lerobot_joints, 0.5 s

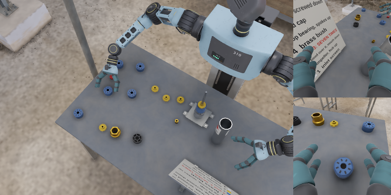R joints -35 56 19 81 135 -35 1, 438 -519 69, 82 29 -50, 34 -94 0, 97, tips 19 -57 131, 19 57 131, -19 57 131, -19 -57 131. L joints -22 42 24 124 94 -67 40, 424 253 223, 48 -72 -50, -83 -56 0, 112, tips 19 66 131, 19 -66 131, -19 -66 131, -19 66 131. Torso joints 758. Base. Camera 923 154 1477, -35 -28 -89, -58 82 -3
{"right_j1.pos": -35.4, "right_j2.pos": 56.1, "right_j3.pos": 18.6, "right_j4.pos": 81.2, "right_j5.pos": 135.0, "right_j6.pos": -35.2, "right_j7.pos": 1.2, "right_grip.pos": 87, "right_thumb_x.pos": 18.6, "right_thumb_y.pos": -56.9, "right_thumb_z.pos": 131.0, "right_index_x.pos": 18.6, "right_index_y.pos": 56.7, "right_index_z.pos": 131.3, "right_middle_x.pos": -18.6, "right_middle_y.pos": 57.3, "right_middle_z.pos": 130.8, "right_ring_x.pos": -18.6, "right_ring_y.pos": -56.6, "right_ring_z.pos": 130.6, "left_j1.pos": -21.7, "left_j2.pos": 42.2, "left_j3.pos": 23.9, "left_j4.pos": 123.9, "left_j5.pos": 94.0, "left_j6.pos": -67.0, "left_j7.pos": 39.6, "left_grip.pos": 100, "left_thumb_x.pos": 18.6, "left_thumb_y.pos": 66.1, "left_thumb_z.pos": 131.1, "left_index_x.pos": 18.6, "left_index_y.pos": -66.1, "left_index_z.pos": 131.1, "left_middle_x.pos": -18.6, "left_middle_y.pos": -66.1, "left_middle_z.pos": 131.0, "left_ring_x.pos": -18.6, "left_ring_y.pos": 66.1, "left_ring_z.pos": 131.0, "t1.pos": 758.1, "forward.pos": 0.0, "left.pos": 0.0, "turn_left.pos": 0.0}

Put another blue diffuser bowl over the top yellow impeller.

{"right_j1.pos": -28.2, "right_j2.pos": 52.8, "right_j3.pos": 13.9, "right_j4.pos": 74.3, "right_j5.pos": 134.1, "right_j6.pos": -38.0, "right_j7.pos": -3.2, "right_grip.pos": 53, "right_thumb_x.pos": 18.6, "right_thumb_y.pos": -35.2, "right_thumb_z.pos": 131.1, "right_index_x.pos": 18.6, "right_index_y.pos": 36.0, "right_index_z.pos": 130.9, "right_middle_x.pos": -18.6, "right_middle_y.pos": 36.0, "right_middle_z.pos": 131.0, "right_ring_x.pos": -18.6, "right_ring_y.pos": -34.4, "right_ring_z.pos": 130.8, "left_j1.pos": -21.7, "left_j2.pos": 42.2, "left_j3.pos": 23.9, "left_j4.pos": 123.9, "left_j5.pos": 94.0, "left_j6.pos": -67.0, "left_j7.pos": 39.6, "left_grip.pos": 100, "left_thumb_x.pos": 18.6, "left_thumb_y.pos": 66.1, "left_thumb_z.pos": 131.0, "left_index_x.pos": 18.6, "left_index_y.pos": -66.1, "left_index_z.pos": 131.0, "left_middle_x.pos": -18.6, "left_middle_y.pos": -66.1, "left_middle_z.pos": 131.0, "left_ring_x.pos": -18.6, "left_ring_y.pos": 66.1, "left_ring_z.pos": 131.0, "t1.pos": 758.1, "forward.pos": -0.2, "left.pos": 0.0, "turn_left.pos": 0.0}
